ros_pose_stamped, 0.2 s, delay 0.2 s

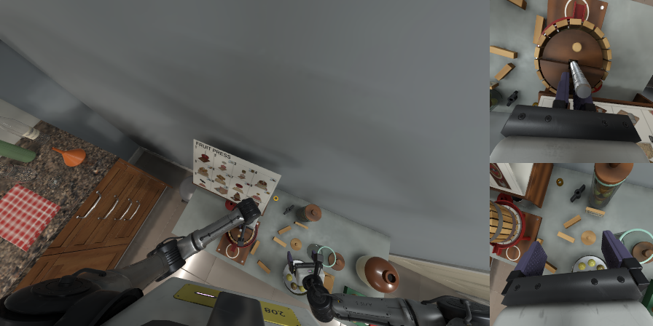R 146 -246 239, 62 15 -77, 23 -97 0, 94. L 224 18 204, -30 7 -95, 23 97 0, 11. Base. Head 11 69. Camera 215 11 1023, 36 7 -93, 19 -98 0
right_pose: {position: {x: 0.1459, y: -0.2463, z: 0.2392}, orientation: {x: -0.934, y: -0.107, z: -0.339, w: 0.039}}
right_gripper: {position: 0.0940}
left_pose: {position: {x: 0.2236, y: 0.0181, z: 0.2035}, orientation: {x: -0.115, y: -0.981, z: -0.017, w: 0.154}}
left_gripper: {position: 0.0113}
base: {forward: 0.0000, left: 0.0000, turn_left: 0.000}
head: {pan: 0.195, tilt: 1.199}

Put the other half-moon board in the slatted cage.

left_pose: {position: {x: 0.2234, y: 0.0181, z: 0.1878}, orientation: {x: -0.115, y: -0.981, z: -0.016, w: 0.154}}
left_gripper: {position: 0.0000}
base: {forward: 0.0000, left: -0.0002, turn_left: 0.000}
